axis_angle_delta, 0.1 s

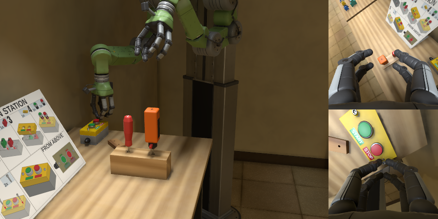R 488 -84 82, 1 -3 -100, 6 -100 3, 5, tips 18 -9 147, 18 12 147, -18 7 146, -18 -7 146. L 557 289 391, 62 16 -77, -1 -98 -21, 48, tips 19 32 147, 18 -32 147, -18 -32 146, -18 32 147. Base. Camera 1309 1132 579, -66 -68 -31, -72 70 0

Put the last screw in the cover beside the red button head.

right position: -0.1 0.0 -0.7; gripper: 0.0; thumb: 0.0 0.2 0.0; index: 0.0 -0.4 -0.1; middle: 0.0 -0.2 -0.1; ring: 0.0 0.1 0.0
left position: 0.0 0.0 0.0; rotation: -0.95 0.31 0.06 0.1; gripper: 4.8; thumb: 0.0 0.0 0.0; index: 0.0 0.0 0.0; middle: 0.0 0.0 0.0; ring: 0.0 0.0 0.0
base: 0.0 0.0 0.0
